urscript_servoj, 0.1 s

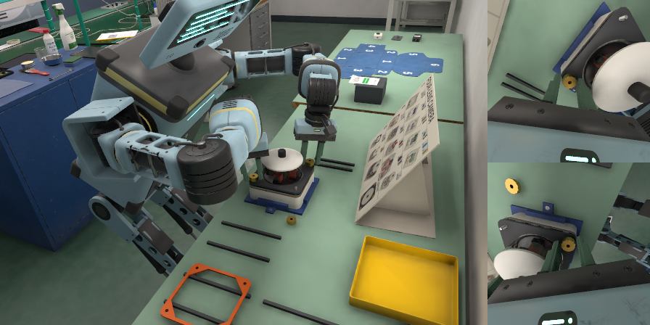R joints 132 27 -94 134 -90 81 -3, 340 -56 84, 9 8 -99, -93 -34 -11, 31. L joints 123 25 -87 101 98 -90 8, 476 60 85, -9 -8 -99, -92 -37 12, 31. Torso joints 335. Base. Camera 668 -869 700, -33 77 -55, 93 35 -7
servoj([2.3034, 0.4642, -1.6439, 2.3430, -1.5624, 1.4159, -0.0457]) # right
rq_move(184) # right
servoj([2.1448, 0.4391, -1.5182, 1.7569, 1.7056, -1.5715, 0.1365]) # left
rq_move(184) # left
set_torso([0.335])
set_base([0.000, 0.000, 0.0000])

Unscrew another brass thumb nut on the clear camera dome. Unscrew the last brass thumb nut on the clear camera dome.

servoj([2.3064, 0.4628, -1.6456, 2.3479, -1.5694, 1.4166, 0.4619]) # right
servoj([2.1211, 0.4320, -1.4885, 1.7496, 1.6943, -1.5998, -0.3623]) # left
